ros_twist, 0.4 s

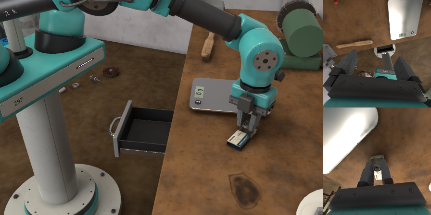R 784 42 839, -1 0 -100, 100 -9 -1, 21. L 595 303 1097, 0 0 -100, 0 -100 0, 94. Camera 974 -645 1365, -44 68 -58, 84 54 0

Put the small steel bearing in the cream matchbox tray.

right_twist: {linear: {x: 0.005, y: -0.001, z: -0.018}, angular: {x: 0.03, y: -0.01, z: 0.00}}
right_gripper: {position: 0.017}
left_twist: {linear: {x: 0.000, y: 0.000, z: 0.000}, angular: {x: 0.00, y: 0.00, z: 0.00}}
left_gripper: {position: 0.094}
